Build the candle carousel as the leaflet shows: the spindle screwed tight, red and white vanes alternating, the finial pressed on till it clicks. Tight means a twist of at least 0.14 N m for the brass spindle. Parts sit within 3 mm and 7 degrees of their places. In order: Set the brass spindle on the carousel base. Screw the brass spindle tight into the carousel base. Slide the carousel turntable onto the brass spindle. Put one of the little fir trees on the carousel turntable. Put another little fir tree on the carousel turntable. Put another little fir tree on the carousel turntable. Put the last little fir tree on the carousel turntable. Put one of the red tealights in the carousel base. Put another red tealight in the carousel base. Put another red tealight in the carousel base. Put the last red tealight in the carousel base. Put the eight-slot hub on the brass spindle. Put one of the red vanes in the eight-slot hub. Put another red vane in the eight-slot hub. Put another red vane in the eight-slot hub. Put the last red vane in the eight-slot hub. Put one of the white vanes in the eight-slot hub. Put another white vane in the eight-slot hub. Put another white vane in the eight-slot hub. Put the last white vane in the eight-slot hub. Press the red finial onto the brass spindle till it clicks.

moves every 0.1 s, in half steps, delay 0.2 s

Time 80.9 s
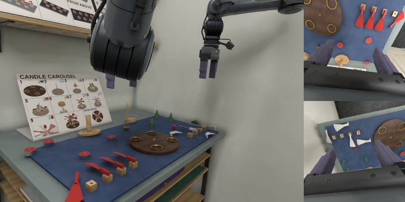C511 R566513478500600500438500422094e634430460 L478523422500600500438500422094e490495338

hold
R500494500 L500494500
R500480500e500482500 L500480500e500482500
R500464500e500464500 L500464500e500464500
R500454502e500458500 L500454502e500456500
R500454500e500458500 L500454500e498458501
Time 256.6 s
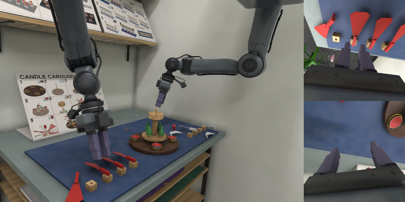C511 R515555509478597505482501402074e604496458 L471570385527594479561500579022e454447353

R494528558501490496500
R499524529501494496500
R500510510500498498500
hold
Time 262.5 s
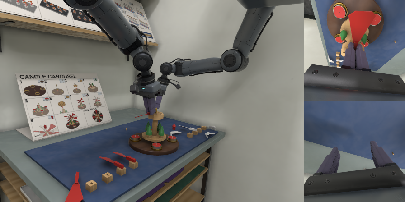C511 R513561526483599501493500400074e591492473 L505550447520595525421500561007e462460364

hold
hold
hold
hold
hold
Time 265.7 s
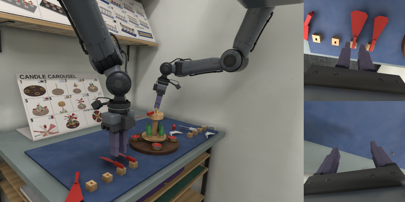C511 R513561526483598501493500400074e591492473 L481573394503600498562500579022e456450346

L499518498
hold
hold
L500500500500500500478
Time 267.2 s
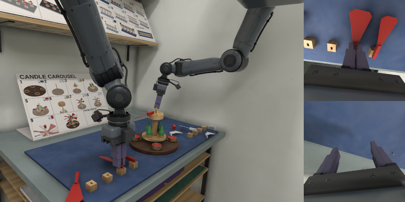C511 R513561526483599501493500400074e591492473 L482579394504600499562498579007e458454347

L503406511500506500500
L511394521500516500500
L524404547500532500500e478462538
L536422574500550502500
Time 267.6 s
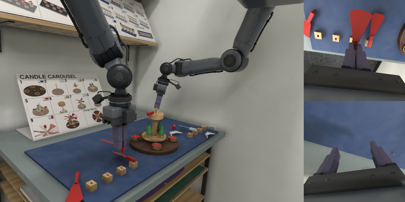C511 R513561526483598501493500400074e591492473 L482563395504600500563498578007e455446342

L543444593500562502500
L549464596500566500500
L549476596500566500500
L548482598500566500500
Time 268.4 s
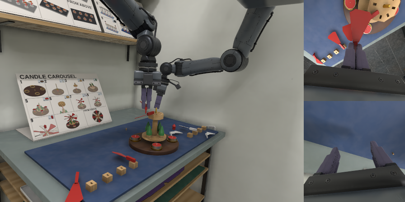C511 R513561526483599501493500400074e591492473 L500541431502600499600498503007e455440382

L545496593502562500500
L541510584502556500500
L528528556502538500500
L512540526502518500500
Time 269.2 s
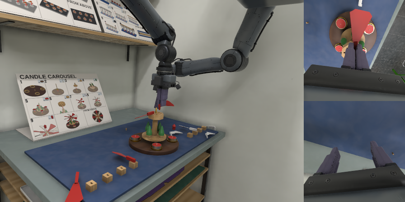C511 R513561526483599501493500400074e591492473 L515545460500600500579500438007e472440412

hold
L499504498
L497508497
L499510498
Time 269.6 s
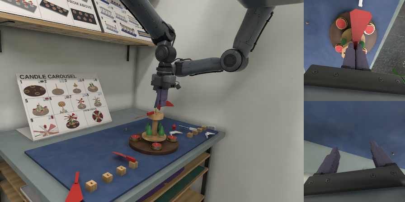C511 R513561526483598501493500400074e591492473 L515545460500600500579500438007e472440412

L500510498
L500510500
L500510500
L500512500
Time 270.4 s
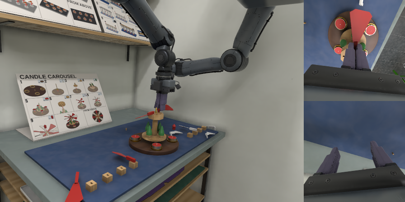C511 R513561526483599501493500400074e591492473 L515550459500600500579500438007e473443412

L500502500
hold
hold
L500502500500500500510
L500502500500500500508
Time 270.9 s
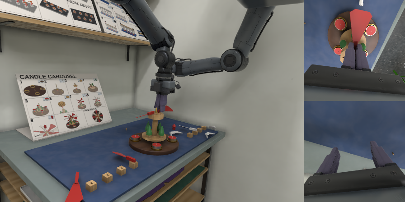C511 R513561526483598501493500400074e591492473 L515551459500600500579500438007e474443412

hold
hold
hold
L500498500
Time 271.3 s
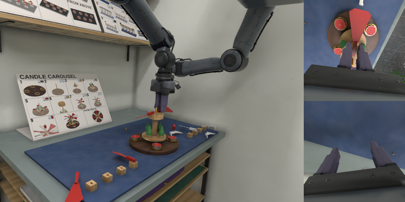C511 R513561526483599501493500400074e591492473 L515551459500600500579500438017e474443412

hold
hold
hold
hold
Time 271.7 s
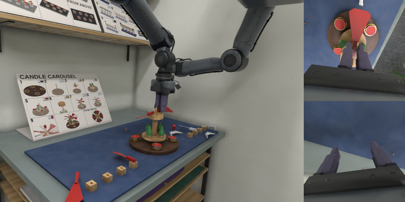C511 R513561526483598501493500400074e591492473 L515551459500600500579500438015e474443412

hold
L500474500
L498448493502496500507
L485452468506474501500
L474472438510450500500
L469492423512438501500
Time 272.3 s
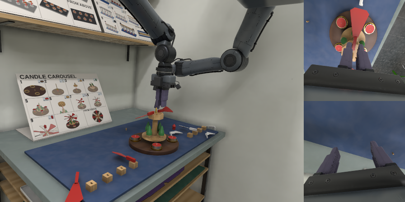C511 R513561526483598501493500400074e591492473 L514544458499600502581502442015e471440411

L468506418512434501500
L468512420512434501500
L466512418512434501500
L466512418512434501500
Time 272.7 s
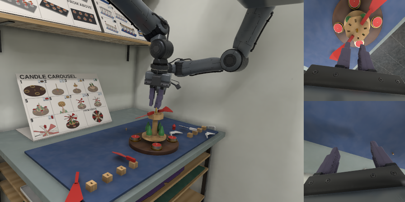C511 R513561526483598501493500400074e591492473 L507542441496599510599505486022e460442393

L464512417512434501500
L464516417514436501500
L466524418512436503500e495508400
L467540424510440502500e503510410
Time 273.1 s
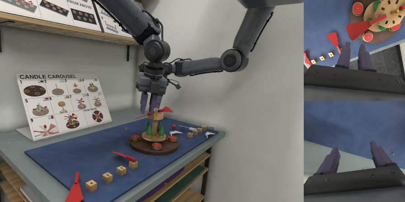C511 R513561526483598501493500400074e591492473 L499545423489598516593505537022e454445370

L470556435512446501500e509510420
L477570449508460502500e513518448
L483576469506476501500e515524479
L491572487504488501500
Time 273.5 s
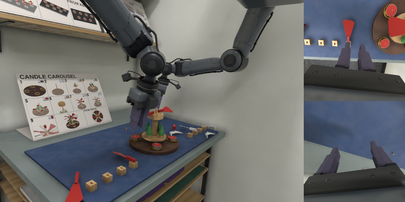C511 R513561526483598501493500400074e591492473 L492555407480597517568501573022e455448350

L495558497502496500500
L498532501
hold
L500500500
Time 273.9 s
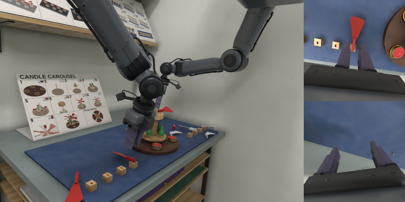C511 R513561526483599501493500400074e591492473 L490569404478596517561500579022e458453348

hold
L500504502
L495524503
L492544506
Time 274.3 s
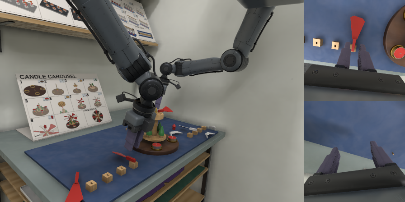C511 R513561526483599501493500400074e591492473 L490570404478596517562500579022e458454349

L492544508
L494534507
L495518503
hold
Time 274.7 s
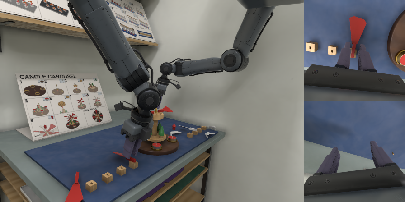C511 R513561526483599501493500400074e591492473 L488578406478596517562500579022e460457352

hold
L500500500500500500478
hold
hold
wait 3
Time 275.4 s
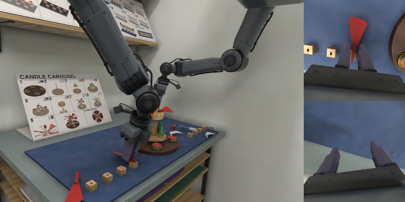C511 R513561526483599501493500400074e591492473 L488580406478596517562500579022e461459353

hold
hold
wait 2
L502484500
L502464500
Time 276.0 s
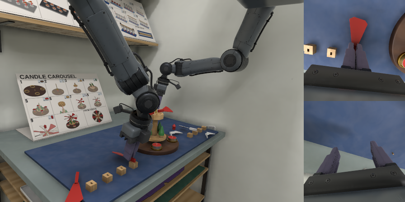C511 R513561526483598501493500400074e591492473 L488580406478596517562500579007e461459353

L500442498
L500424500
L502404511e480460481
L504392528e480464497
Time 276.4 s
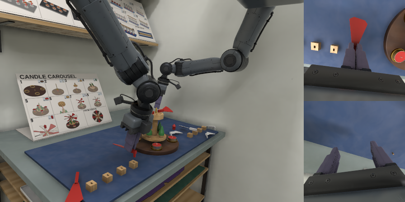C511 R513561526483598501493500400074e591492473 L488572406478596517562500579007e458455350

L509400556e488486534
L517420584500500502500e497508580
L522440606e507518615
L523458617500498502500e516518629
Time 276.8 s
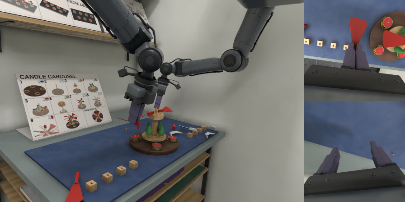C511 R513561526483598501493500400074e591492473 L490548415478596518562499578007e455448350

L524470621501498502500e526512632
L527476620501500502500e527488634
L526486615e534482623
L522500606501500502500
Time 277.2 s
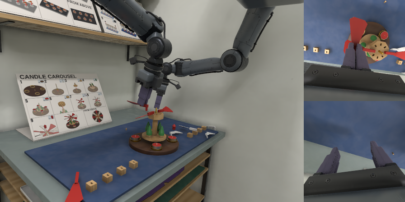C511 R513561526483599501493500400074e591492473 L496539440477596519562499579007e458451376

L516524570
L507540530
L500530508
hold
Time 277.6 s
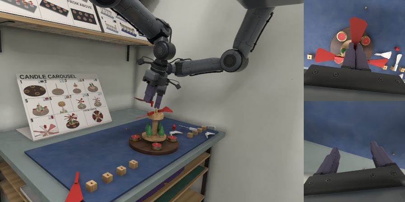C511 R513561526483599502493500400074e591492473 L500542459476595519562500579007e466450396

hold
hold
hold
L500504498497498503500
L502508499495494505500
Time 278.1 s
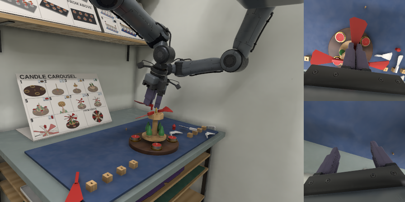C511 R513561526483599501493500400074e591492473 L500544460476595519562500579007e467452397

L504510501
L500512500
L499512498
L500512500
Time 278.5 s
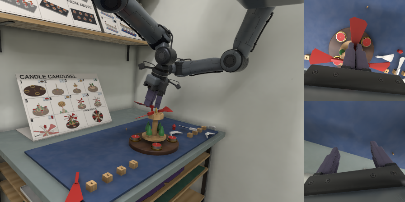C511 R513561526483599501493500400074e591492473 L500545460473595517560503580007e469453399

L502512500500502500500
L502510500
L500510502500504500500
L500510502
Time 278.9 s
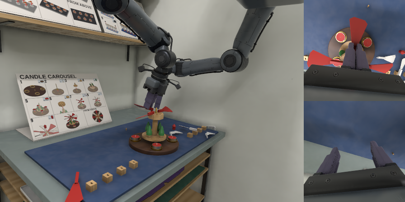C511 R513561526483599501493500400074e591492473 L500548460473595517560503580007e470454399

hold
hold
L500502500500500500510
L500502500500500500508
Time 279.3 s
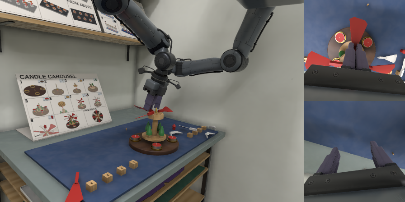C511 R513561526483598501493500400074e591492473 L500550460474595517562503579007e470454399

hold
hold
hold
hold
hold
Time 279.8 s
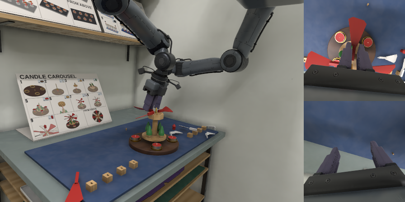C511 R513561526483599501493500400074e591492473 L500550460474595517562503579015e470454399

hold
L500474500
L499448496502498500507
L491436479505484495500e471468485
L482444457509470488500e459470457
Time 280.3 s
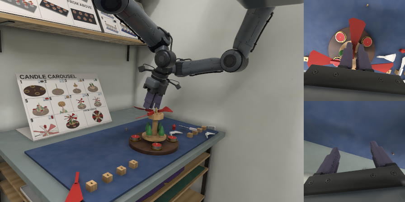C511 R513561526483599501493500400074e591492473 L500546460474595517561503579015e470454399

L472478438516456483500e454492417
L467516424519446480500
L466534418520442478500
L466536420522440478500
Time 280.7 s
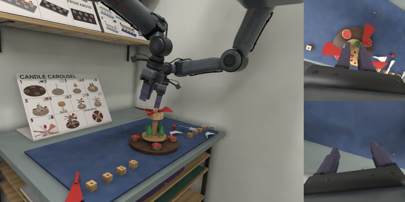C511 R513561526483598501493500400074e591492473 L496538449478595520538489592022e461449388

L466536420522442478500
L466538420522442477500
L464538419522442477500
L464538419522442477500
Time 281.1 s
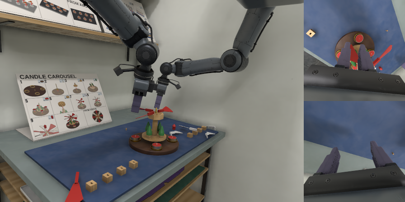C511 R513561526483598501493500400074e591492473 L488546431484595527491472596022e456452358

L463536421522442478500
L461536421522442478500e524478407
L461536421524442479500e525476422
L462536419524442479500
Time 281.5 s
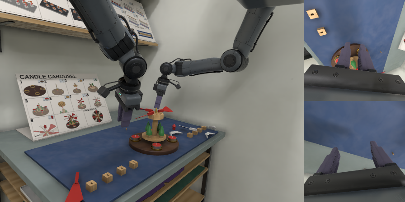C511 R513561526483598501493500400074e591492473 L480554414487593535445464575022e460449331

L464536419522442478500
L461536421522442478500
L460536420522442478500
L462536419522444478500
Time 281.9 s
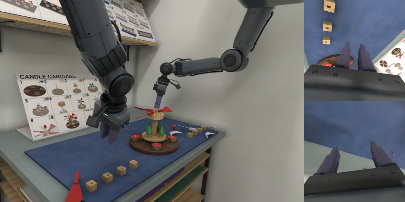C511 R513561526483599501493500400074e591492474 L471562396484589544413466537022e465445315

L463536421522444478500
L464534426519446480500
L471526440516456483500
L480518456511470488500
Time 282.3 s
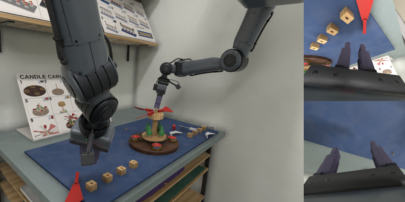C511 R513561526483598501493500400074e591492473 L462570379478584549402480491022e471445308

L489510479505484495500
hold
hold
hold
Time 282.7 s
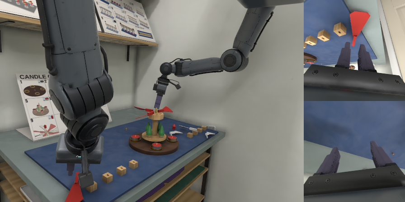C511 R513561526483598501493500400074e591492473 L458573371474582551405489471022e473446306

L492520515500502500500
L488540526e494536534
L487540528
L489530518
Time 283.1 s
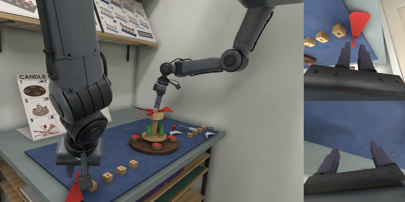C511 R513561526483599501493500400074e591492474 L457577373475582551405488471022e473448307

L494516507
hold
L500500500
L500500500500500500478
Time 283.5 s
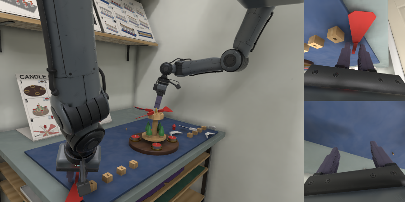C511 R513561526483598501493500400074e591492473 L456582376475582551405488471022e473454313

hold
hold
hold
hold
hold
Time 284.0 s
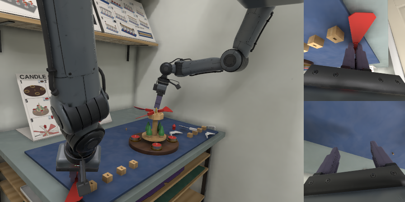C511 R513561526483598501493500400074e591492473 L455582376475582551405488471007e473454313

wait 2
L502484500
L502462500
L503438505498498500500
L512420517499496498500
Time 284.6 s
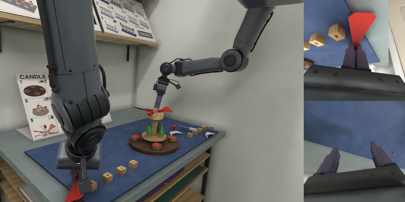C511 R513561526483599501493500400074e591492473 L456579376475582551405488471007e473453312

L531422540497492495500
L552436564498484493500
L565450581496480493500
L568456584494480492500e489522528
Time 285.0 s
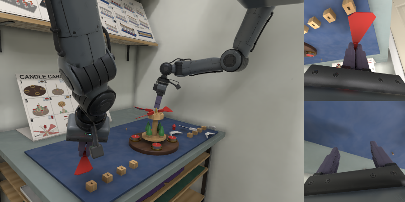C511 R513561526483598501493500400074e591492473 L461563382474584548406490467007e471443306

L568458584494480490500e487532538
L569460582496478491500e489540545
L571460583496478491500
L568460584494480492500
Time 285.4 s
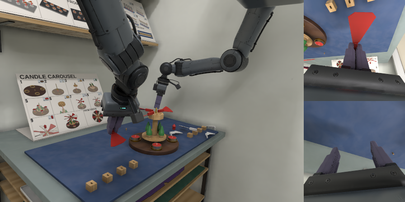C511 R513561526483598501493500400074e591492473 L476553401473587540412494452007e469447311

L564464577494482492500
L561466572494482492500
L558468567496484493500
L553470562496484493500
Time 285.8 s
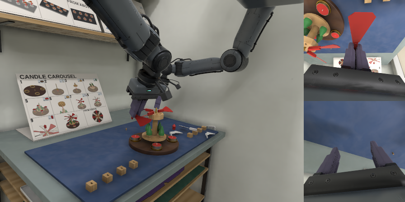C511 R513561526483599501493500400074e591492473 L491544418473591532420497440007e469459324

L550472557495484495500
L555472563495482495500
L563470573494480492500e674580579
L562494568492482492500e596540581
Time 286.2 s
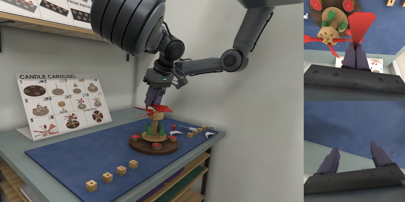C511 R513561526483599501493500400074e591492473 L503537433473593527428499430007e492483335

L552526558495486495500e505510573
L528546538499492498500e457496549
L514552518
L507538504500498498500
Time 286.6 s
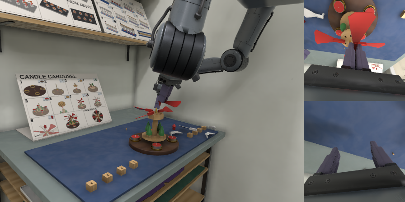C511 R513561526483598501493500400074e592492474 L515538446475595519438499422007e514494352

hold
L502504499
hold
hold
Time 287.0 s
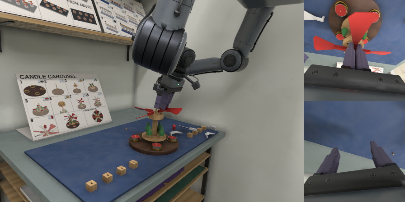C511 R513561526483599501493500400074e591492473 L516545447475595519439500421007e505492356

L500502502502500500500
L499506504504496501500
L497508503
L498512500
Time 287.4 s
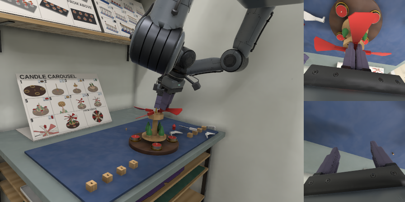C511 R513561526483599501493500400074e591492473 L517545447475595520439500421007e504492356

L500512498
L500510500
L500510500500502500500
L500512500500504498500
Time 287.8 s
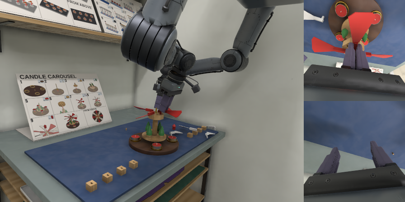C511 R513561526483598501493500400074e591492473 L516548448474595520440501420007e500490357

L499512498
L499510498500502500500
L500508500
L500504500500502500500
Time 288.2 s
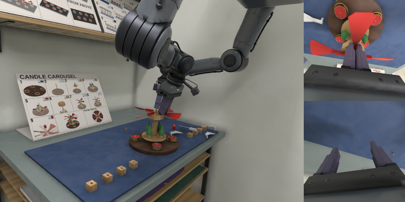C511 R513561526483598501493500400074e591492473 L516550448475595521439502421007e497489357

hold
hold
L500500500
hold
